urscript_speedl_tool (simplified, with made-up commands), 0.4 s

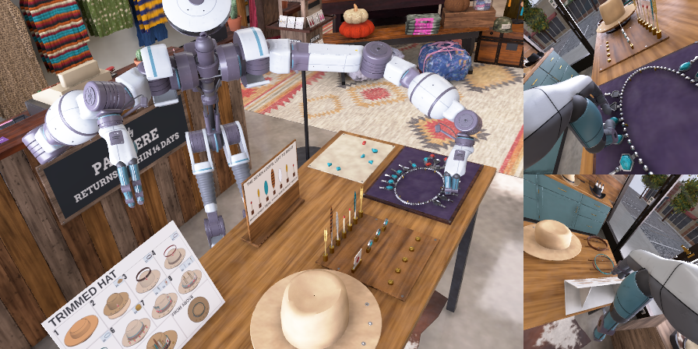R -418 678 1001, 0 100 0, 27 0 -96, 119, tips 21 -14 152, 30 130 154, 6 130 155. L 590 1037 1327, -2 100 2, 40 -1 92, 4, tips 24 -41 133, 26 -75 136, 9 -54 91. Base. Camera 1067, -6 56 83, 100 10 0

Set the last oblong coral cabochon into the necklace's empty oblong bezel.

right: speedl(in_tool([0.000, 0.000, 0.000, 0.00, 0.00, 0.00]), a=5)
right: rq_move(0)
right: set_thumb([0.000, 0.000, 0.000])
right: set_index([0.000, 0.000, 0.000])
right: set_middle([0.000, 0.000, 0.000])
left: speedl(in_tool([0.161, 0.138, -0.020, 0.01, -0.02, -0.67]), a=5)
left: rq_move(244)
left: set_thumb([0.000, 0.000, 0.000])
left: set_index([0.000, 0.000, 0.000])
left: set_middle([0.000, 0.000, 0.004])
set_base([0.000, 0.000, 0.000])
